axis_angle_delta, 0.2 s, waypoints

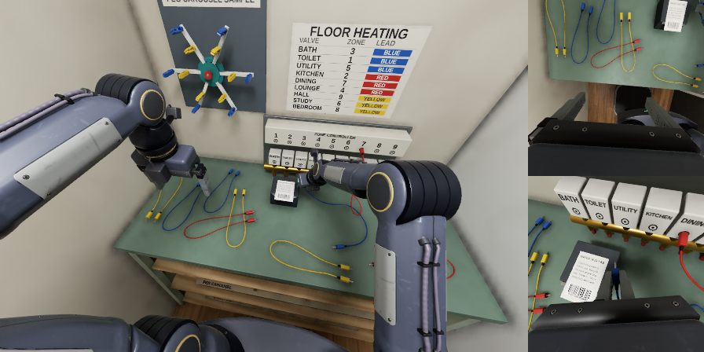R 657 -42 120, 55 23 -80, 37 -93 -2, 12. L 343 262 364, 15 0 -99, 0 -100 0, 110. Base. Camera 54 16 709, 72 13 -69, 18 -98 0

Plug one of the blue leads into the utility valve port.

right position: 1.7 1.4 0.8; rotation: -0.03 -0.03 -1.00 16.0; gripper: 0.0
left position: 0.0 0.1 0.0; rotation: -0.95 -0.25 -0.19 0.1
base: 0.0 0.0 0.0
